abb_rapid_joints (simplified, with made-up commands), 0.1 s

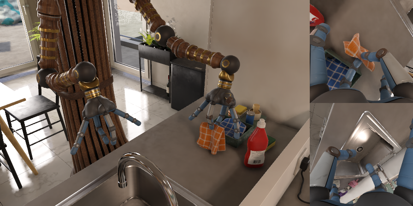R joints -47 -15 62 123 11 -87 8, 558 -435 1060, 45 -12 -88, 85 -24 47, 47, tips 0 -34 179, 145 0 158, 0 33 179, -144 0 160. L joints -17 46 8 43 17 -84 93, 823 -54 1017, -1 -40 -92, -13 -91 39, 0, tips 0 11 174, 115 0 177, 0 -8 172, -124 0 174. Torso joints 632. Base. Camera 1223 -991 1686, -54 69 -48, 80 60 -3
T_ROB_R: MoveAbsJ [-47.3,-15.3,61.8,123.2,11.1,-87.2,7.6], v10, fine, tool0;
T_ROB_R: g_MoveTo 47.3;
T_ROB_R: Set_thumb [0.0,-33.5,179.1];
T_ROB_R: Set_index [145.5,0.0,157.8];
T_ROB_R: Set_middle [0.0,33.4,179.1];
T_ROB_R: Set_ring [-143.6,0.0,159.8];
T_ROB_L: MoveAbsJ [-16.8,46.1,8.1,42.9,17.2,-84.5,92.5], v10, fine, tool0;
T_ROB_L: g_MoveTo 0.0;
T_ROB_L: Set_thumb [0.0,11.5,174.3];
T_ROB_L: Set_index [115.3,-0.4,176.7];
T_ROB_L: Set_middle [0.3,-8.1,172.3];
T_ROB_L: Set_ring [-123.6,-0.1,174.4];
Set_torso [631.7];
Set_base [0.0,0.0,0.0];

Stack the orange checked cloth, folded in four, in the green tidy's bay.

T_ROB_R: g_MoveTo 47.5;
T_ROB_R: Set_thumb [0.0,-33.1,179.2];
T_ROB_R: Set_index [145.8,0.0,157.6];
T_ROB_R: Set_middle [0.0,33.2,179.2];
T_ROB_R: Set_ring [-147.0,0.0,156.4];
T_ROB_L: MoveAbsJ [-15.8,45.2,8.7,44.0,17.7,-84.3,91.3], v100, fine, tool0;
T_ROB_L: Set_thumb [0.0,0.8,167.4];
T_ROB_L: Set_index [116.0,-0.3,176.8];
T_ROB_L: Set_middle [0.0,6.6,162.5];
T_ROB_L: Set_ring [-129.1,-0.1,170.7];
Set_base [0.2,0.0,0.0];
